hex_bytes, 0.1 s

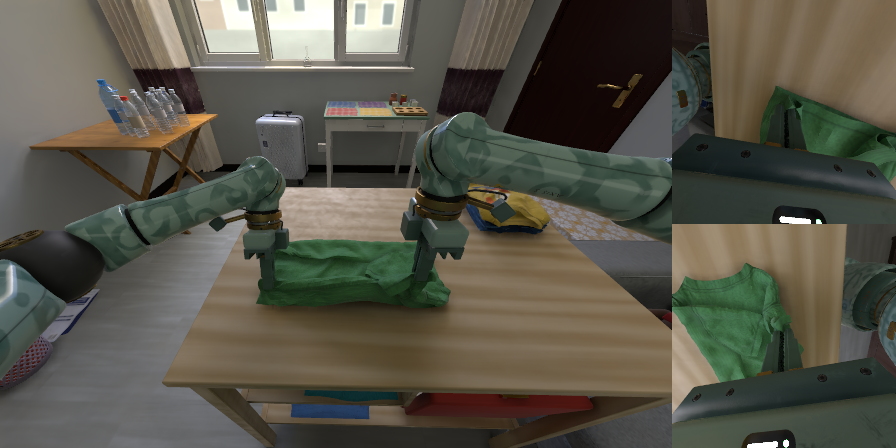R 150 316 257, -1 99 -13, 2 -13 -99, 4. L -142 393 292, 0 90 -43, -1 43 90, 3. Base. Head 0 39. Camera 424, 0 63 78, 100 0 0

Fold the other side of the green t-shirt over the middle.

80387581583180986BF6F800800800800800800F7D800800800800800
